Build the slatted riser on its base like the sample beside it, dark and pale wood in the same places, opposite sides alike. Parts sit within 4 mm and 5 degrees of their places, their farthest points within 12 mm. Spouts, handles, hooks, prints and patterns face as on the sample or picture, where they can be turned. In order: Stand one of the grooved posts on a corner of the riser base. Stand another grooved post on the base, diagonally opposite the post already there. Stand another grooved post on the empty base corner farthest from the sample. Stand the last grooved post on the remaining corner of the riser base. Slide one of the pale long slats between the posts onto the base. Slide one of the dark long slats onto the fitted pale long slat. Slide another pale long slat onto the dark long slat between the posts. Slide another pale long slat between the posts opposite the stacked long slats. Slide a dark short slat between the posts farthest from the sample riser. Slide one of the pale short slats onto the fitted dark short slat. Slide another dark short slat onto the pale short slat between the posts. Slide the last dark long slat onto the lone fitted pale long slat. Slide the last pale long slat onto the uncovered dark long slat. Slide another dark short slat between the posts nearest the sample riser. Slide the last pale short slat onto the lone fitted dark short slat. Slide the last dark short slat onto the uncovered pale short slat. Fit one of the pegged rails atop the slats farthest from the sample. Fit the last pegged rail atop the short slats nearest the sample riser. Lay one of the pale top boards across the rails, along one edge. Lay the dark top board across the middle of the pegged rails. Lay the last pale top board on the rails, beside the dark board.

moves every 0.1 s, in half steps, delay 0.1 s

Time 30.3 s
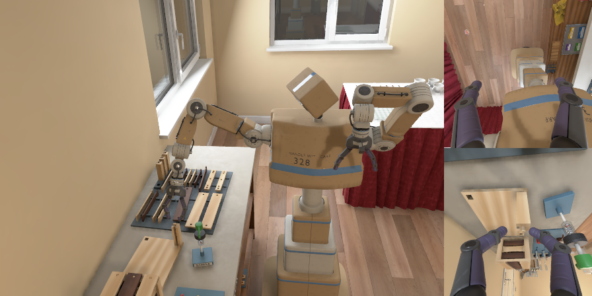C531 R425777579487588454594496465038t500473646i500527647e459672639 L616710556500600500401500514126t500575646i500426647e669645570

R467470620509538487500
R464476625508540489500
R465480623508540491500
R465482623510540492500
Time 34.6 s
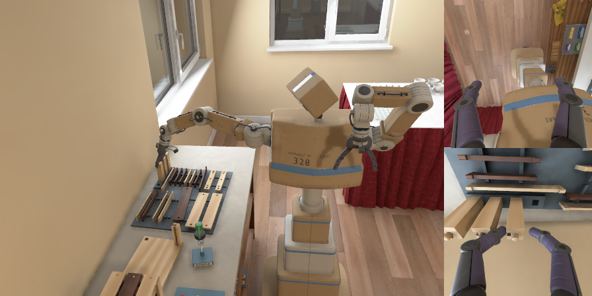C531 R388785698466594505480498402034t500475646i500526647e463699669 L616710556500600500401500514126t500575646i500426647e669645570

R505498503t500502500i500495499
R504496503t500510496i500482493
R504490501t500521490i500468484
R502480500t500528486i500462478
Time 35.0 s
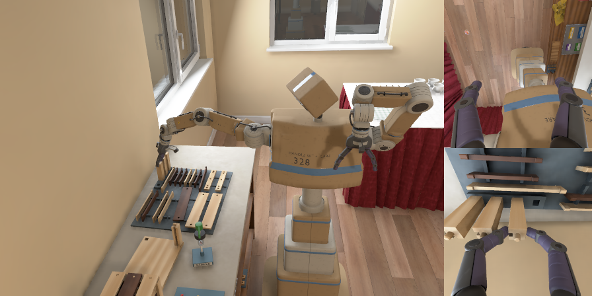C531 R388785699466594505481498402023t500479645i500519646e463700670 L616710556500600500401500514126t500575646i500426647e669645570

R504472501t500528486
R504468501t500529486i500461478
R504472499
R502480498t500528487
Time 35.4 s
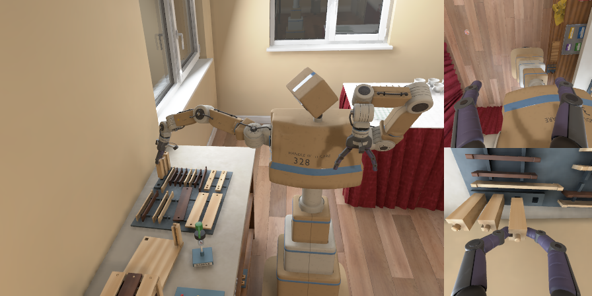C531 R388780699466594505481498402022t500481645i500519646e463697670 L616710556500600500401500514126t500575646i500426647e669645570

hold
R502494500
hold
hold
R508478491500510500500
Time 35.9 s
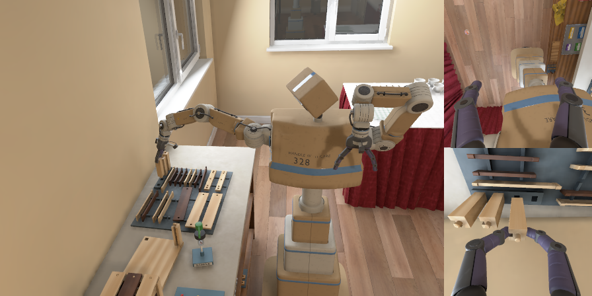C531 R388779699466594505481498402022t500481645i500519646e464695670 L616710556500600500401500514126t500575646i500426647e669645570

R512462480500522500500
R522456464500538502500
R527462448498552502500
R531470437498566500500
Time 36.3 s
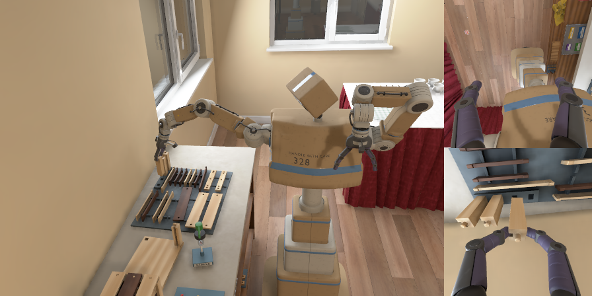C531 R391772693467594512461498408021t500481645i500519646e466683668 L616710556500600500401500514126t500575646i500426647e669645570

R532478431498574500500
R533482427498578500500
R533486429498578502500
R535490428498580502500
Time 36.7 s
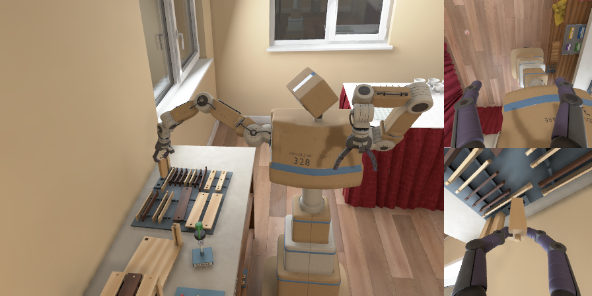C531 R397768679477594526419497441021t500481645i500519646e464679661 L616710556500600500401500514126t500575646i500426647e669645570

R534494431498576500500
R532498433498574500500e463520439
R531504439498568500500e468514434
R526508452498556500500e477510442
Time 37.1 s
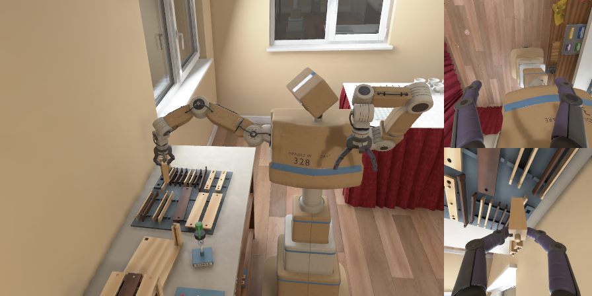C531 R404767665493594534400496492021t500481645i500519646e458681650 L616710556500600500401500514126t500575646i500426647e669645570

R519510465498542500500e482512456
R512510480500528500500e490512471
R510510490500516500500e491512482
R507506495
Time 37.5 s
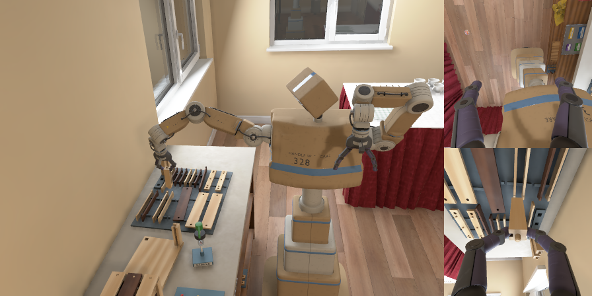C531 R407769658503594535402496519021t500481645i500519646e455682644 L616710556500600500401500514126t500575646i500426647e670645570

hold
hold
R502496502
hold
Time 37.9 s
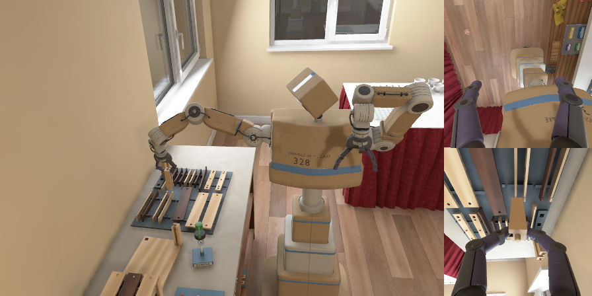C531 R408771657504594534402496521021t500481645i500519646e455683643 L616710556500600500401500514126t500575646i500426647e670645570

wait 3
R504496503
R503496505
hold
hold
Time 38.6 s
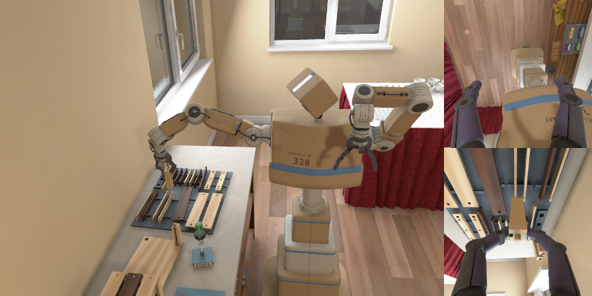C531 R408770658504594534402496521021t500481645i500519646e455683643 L616710556500600500401500514126t500575646i500426647e670645570

hold
B501500500
B504500500
B508499500
B513498500
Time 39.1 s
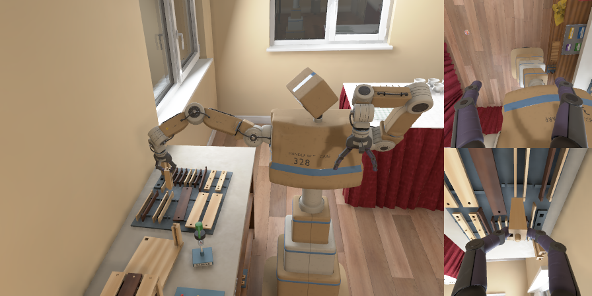C531 R408770657504594534402496521021t500481645i500519646e454683641 L616709555500600500401500514126t500575646i500426647e669645568

B517498500
B521498500
B525498500
B529497500
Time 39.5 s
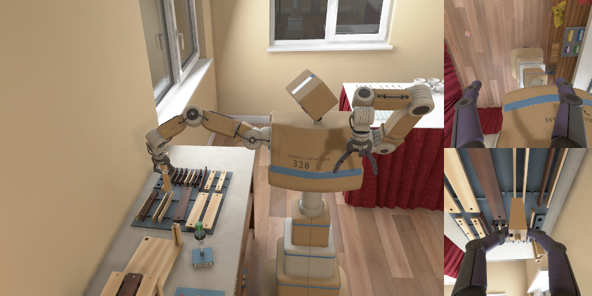C531 R405771649504594534402496521021t500481645i500519646e452683633 L614710548500600500401500514126t500575646i500426647e667645560

B533497499
B536496499
B540496500
B543496500
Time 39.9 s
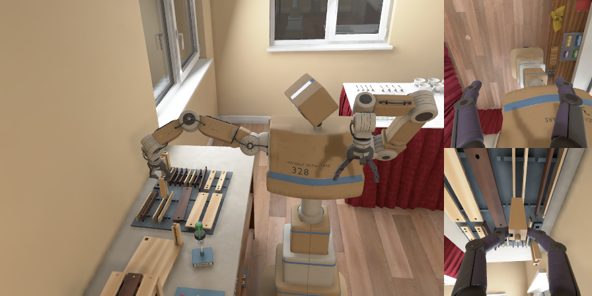C531 R402770635504594534402496521021t500481645i500519646e449683618 L610710534500600500401500514126t500575646i500426647e663645545

B545496499
B547495499
B551495500
B552495500
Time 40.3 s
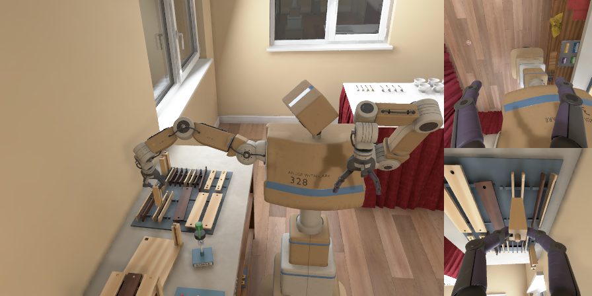C531 R397770616504594534402496521021t500481645i500519646e444683599 L605710514500600500401500515126t500575646i500426647e658645525

B552494499
B553494499
B555494499
B555495500
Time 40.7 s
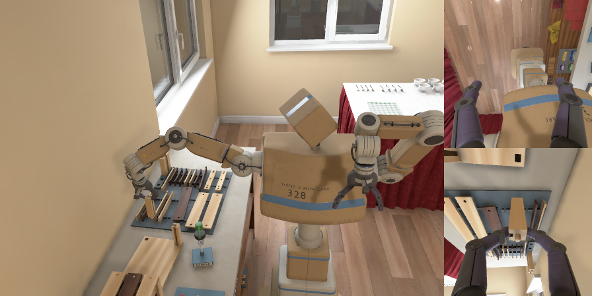C531 R392771595504594534402496522021t500481645i500519646e438683577 L599709492500600500401500515126t500575646i500426647e652645502

B554495500
B554495499
B553494499
B551495499
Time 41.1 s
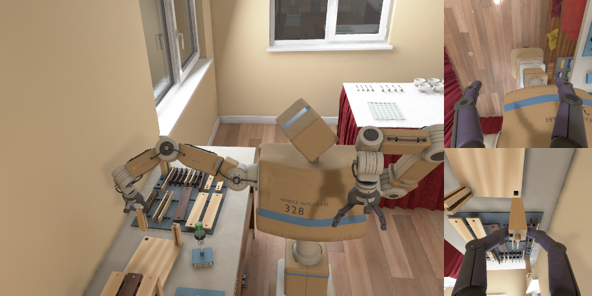C531 R386770572504594534402496522021t500481645i500519646e432683555 L593710469500600500401500515126t500575646i500426647e646645480

R504498503 B551495500
B549495500
B546495499
B544496499
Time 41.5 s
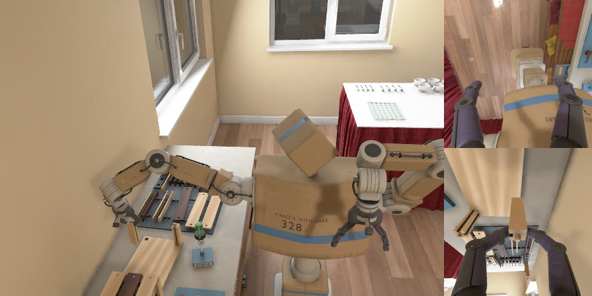C531 R381771551504594534402496522021t500481645i500519646e427683535 L588710448500600501401500515126t500575646i500426647e641645460

B542496499
B538496500
B536496500
B532497500
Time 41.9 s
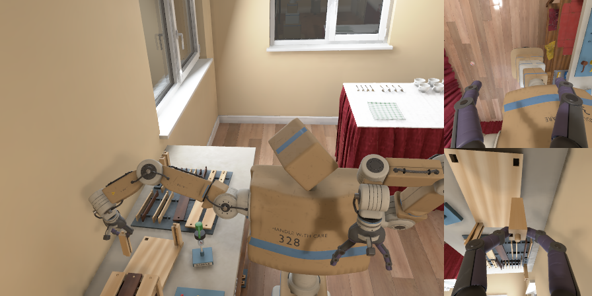C531 R376770535504594534403496522021t500481645i500519646e423683518 L584710432500600500401500515126t500575646i500426647e637645443

B527497499
B523497500
B520498500
B515499500
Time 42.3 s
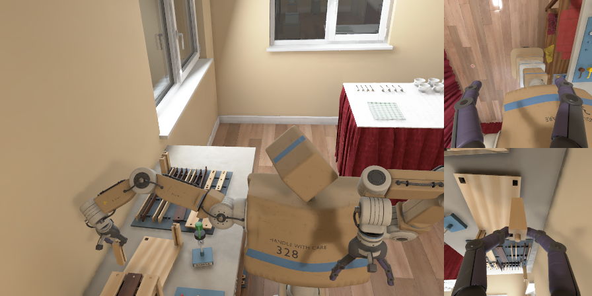C531 R373771524504594534403496522021t500481645i500519646e420683509 L580710421500600500401500515126t500575646i500426647e634645433

B511499500
B506499500
hold
hold
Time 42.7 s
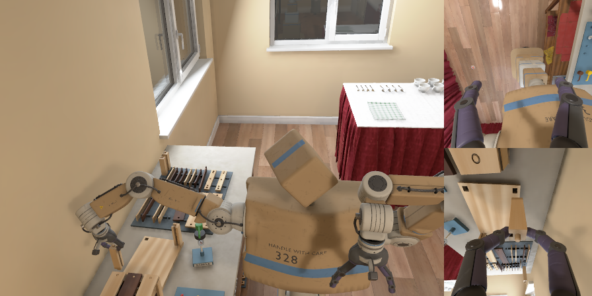C531 R372770520504594534403496522021t500481645i500519646e419683506 L579710416500600501401500515126t500575646i500426647e633645430

hold
hold
R507508497
R509518496
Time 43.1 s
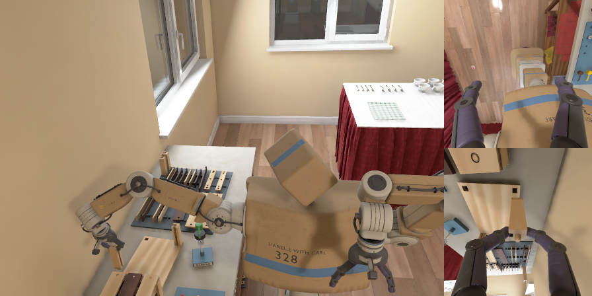C531 R372771520504594534403496522021t500481645i500519646e419684506 L579710417500600500401500515126t500575646i500426647e633645430

R509526496
R507526497
R506524499
R506520501
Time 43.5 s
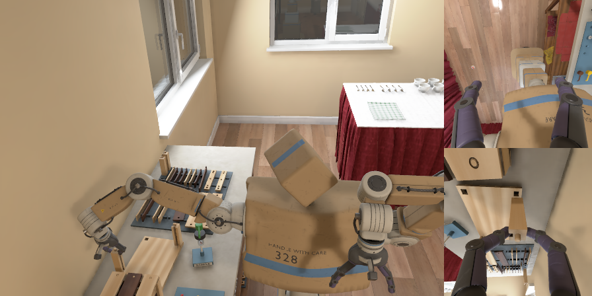C531 R374777519504594534403496522021t500481645i500519646e418687506 L579710417500600500401500515126t500575646i500426647e633645430

R504516503
R504510503
R504506501
R504504501
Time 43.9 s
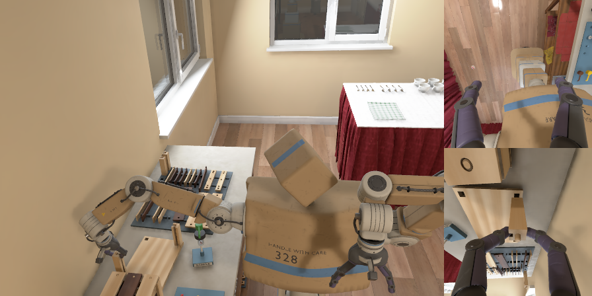C531 R374780519504594534403496522021t500481645i500519646e418688506 L579710417500600500401500515126t500575646i500426647e633645430

hold
R502498502
hold
hold
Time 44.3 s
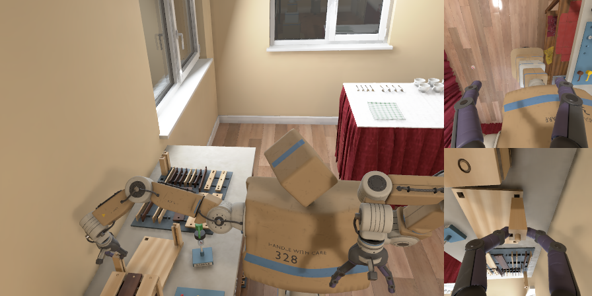C531 R374781519504594534403496522021t500481645i500519646e418689506 L579710417500600500401500515126t500575646i500426647e633645430

hold
R504498499
R503502496
R501504494
R501506496
R500506498
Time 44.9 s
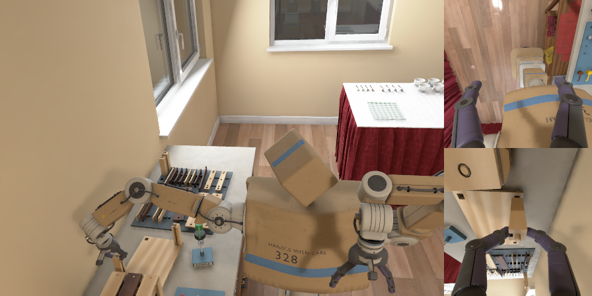C531 R374782518504594534403496522021t500481645i500519646e417689506 L579710417500600500401500515126t500575646i500426647e633645430

R502508500
R504508503
R504508503
R504508503
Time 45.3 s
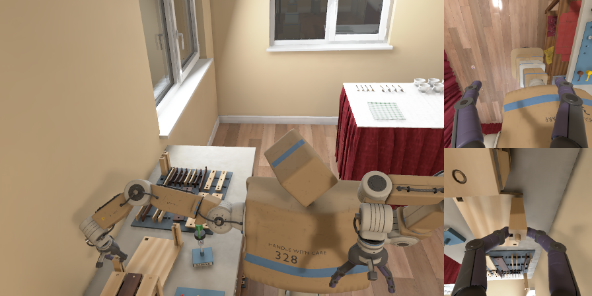C531 R374785518504594534403496522021t500481645i500519646e417691505 L579710417500600500401500515126t500575646i500426647e633645430

R502512500
R502514500498498500500
R502518500
R502518500
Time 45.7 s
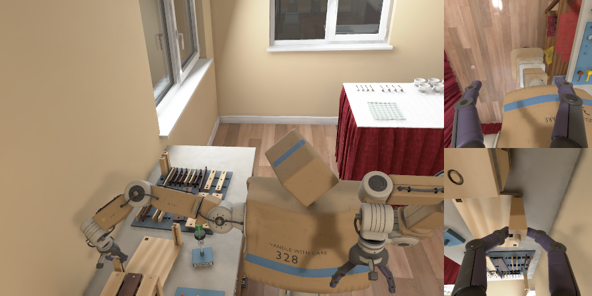C531 R374786518504594534403496522021t500481645i500519646e417692505 L580710417500600500401500515126t500575646i500426647e633645430

R502520500
R502520500
R502518500
hold
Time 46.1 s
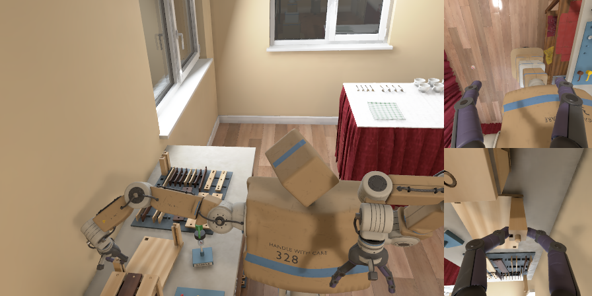C531 R373788518504594534402496522021t500481645i500519645e416694505 L580710417500600500401500515126t500575646i500426647e633645430

hold
hold
R504506501t500514495i500478492
R504500501500500500500t500500501i500499500
R504498501t500498500i500502500
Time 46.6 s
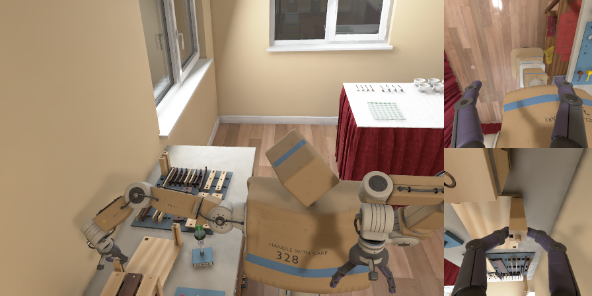C531 R373788518503594534402496522022t500481645i500519646e416693505 L580710417500600500401500515126t500575646i500426647e633645430

Rt500496500i500503500
Rt500494500i500505500
Rt500493500i500506500
R504496503t500496501
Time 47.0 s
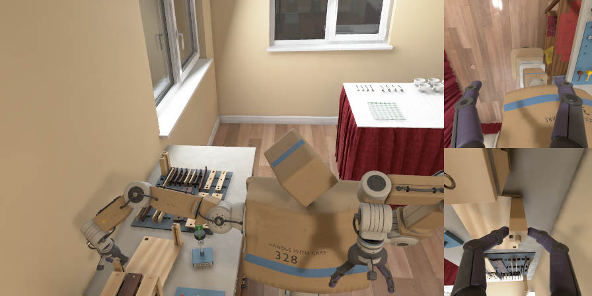C531 R373788518504594534402496522032t500475645i500524646e417693505 L579710417500600500401500515126t500575646i500426647e633645430

hold
R504484503
R503462505i500500501
R499444526502498500500 L504498503
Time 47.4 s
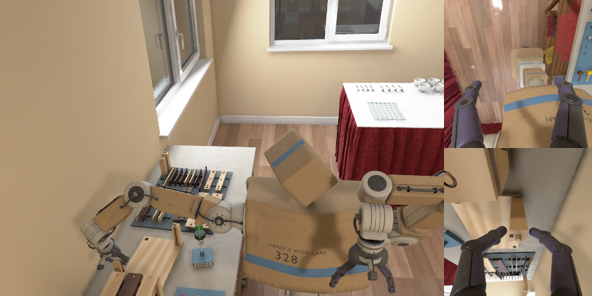C531 R373787518503594534402496522039t500472646i500528646e417692505 L579710417500600500401500515126t500575646i500426647e633645430

R494436562506498499500
R487440597509500496500
R483456621511500494500
R481468631513498494500
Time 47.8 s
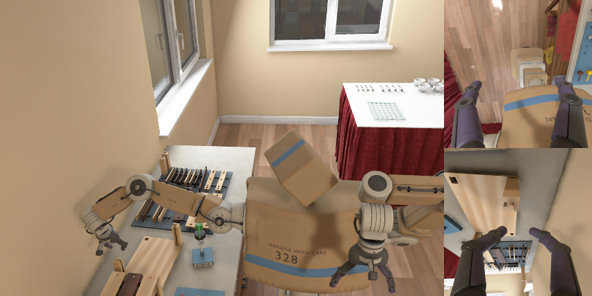C531 R371774533505592538402497521039t500472646i500528647e418688506 L580710417500600500401500515126t500575646i500426647e633645430

R482482627513498496500
R485494611513498498500
R489502588511498498500
R493508560508498500500
